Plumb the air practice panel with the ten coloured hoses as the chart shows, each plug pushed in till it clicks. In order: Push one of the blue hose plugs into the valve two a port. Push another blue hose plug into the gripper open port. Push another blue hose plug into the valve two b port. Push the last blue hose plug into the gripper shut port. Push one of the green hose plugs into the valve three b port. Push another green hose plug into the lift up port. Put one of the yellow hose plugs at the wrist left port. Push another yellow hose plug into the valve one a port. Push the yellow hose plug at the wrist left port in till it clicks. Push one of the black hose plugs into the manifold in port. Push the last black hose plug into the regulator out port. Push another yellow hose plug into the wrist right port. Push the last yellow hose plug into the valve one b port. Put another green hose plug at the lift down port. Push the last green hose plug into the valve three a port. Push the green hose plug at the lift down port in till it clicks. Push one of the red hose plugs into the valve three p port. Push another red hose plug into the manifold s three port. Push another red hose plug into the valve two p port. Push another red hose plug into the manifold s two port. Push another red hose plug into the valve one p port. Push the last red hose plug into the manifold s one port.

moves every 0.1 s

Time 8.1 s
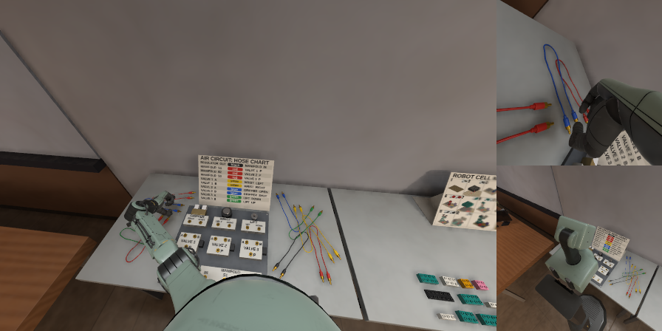C544 R397711382537591517469495595011t522535629i524578630m508552590r487548580e452645288 E503544

hold
hold
R501501500
R504507503
R507515505500499500500
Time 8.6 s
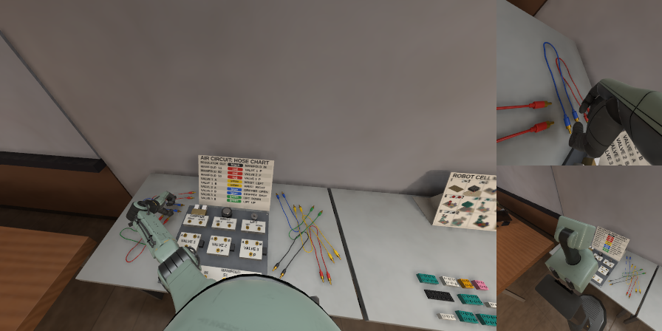C544 R398713383537591517469495595011t522535629i524578630m508552590r487548580e453645288 E503544

R508519506500498500500
R508520506
R505518504
R502516502
R500512500
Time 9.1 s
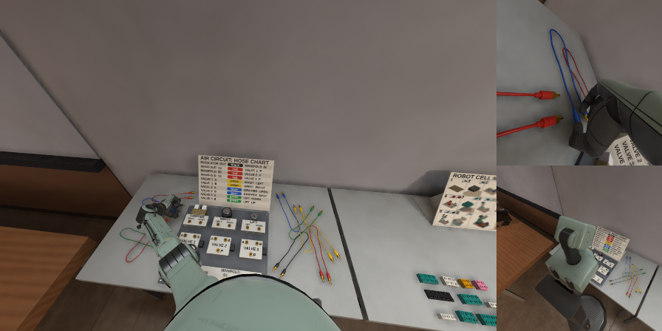C544 R401722385537591517467495594011t522535629i524578630m508552590r487548580e453643291 E503544

R500508500
R500504500
Rt501500500
R501502500
Rt501501500i500499500
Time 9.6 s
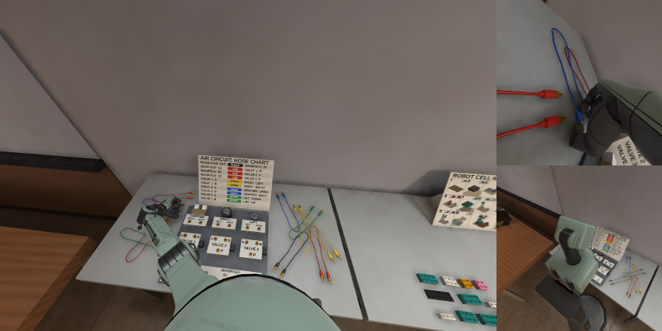C544 R401724385537591518467495594011t521535628i524578630m508552590r487548580e452643291 E503544

R501502500500500500500t501505500i500496500
hold
Ri501496501
Ri500496501
Ri500496501
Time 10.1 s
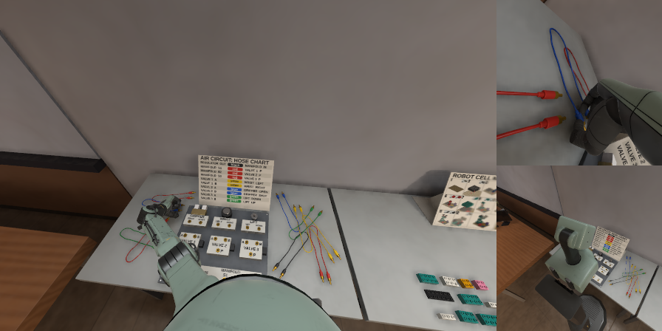C544 R401724385537591518467494594004t522540628i524573631m508552590r487548580e452643291 E503544

R501504499t500501500i500495500
R501505499t500503500i500495500
R502507498t501501499i501497499m500500499
R502508498t502509496i502492496m500500497r500501497
Rt503515492i503486492m500499496r500500496
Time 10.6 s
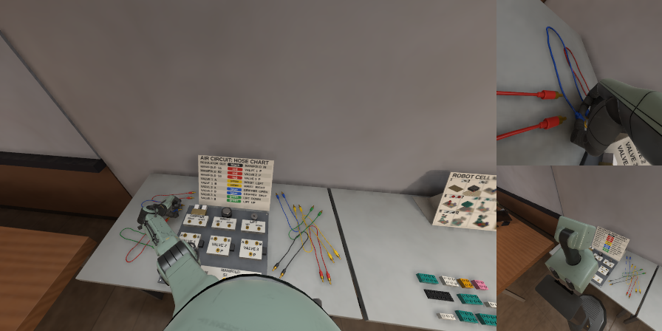C544 R400724386536591518467494594000t522541627i525569629m508552588r487549578e451642292 E503544

R501502498t503517491i503484492m500500496
R501497498t503518491m500500496r500500497
R501491499i503484492m500500496r500500497
R501485500t503517491i503485492m500500496r500500497
R501483499t503513493i502489494m500500496r500501497
